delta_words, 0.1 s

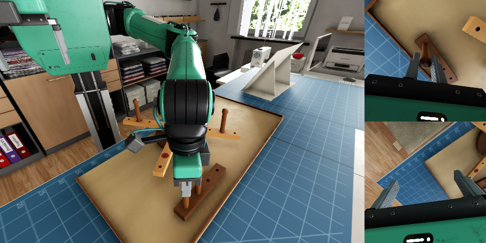R -338 97 402, 0 100 0, 91 0 41, 110. L 6 328 238, 0 100 0, -4 0 100, 23. Base. Camera 440, 0 55 84, 100 0 0

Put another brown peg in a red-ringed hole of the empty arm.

R right 0 L right 0 tipaway 0 close 6 B500500500
